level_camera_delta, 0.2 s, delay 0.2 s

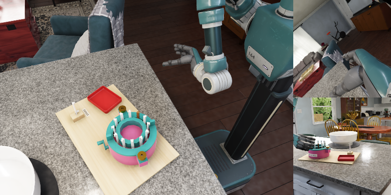R 93 516 673, -87 25 43, 44 -1 90, 96, tips 15 -12 123, 21 106 124, 4 106 125, -13 107 122, -28 104 102. Base. Camera 721, 0 75 66, 100 1 0

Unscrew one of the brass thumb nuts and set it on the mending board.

R500500500500500500500 B537469622
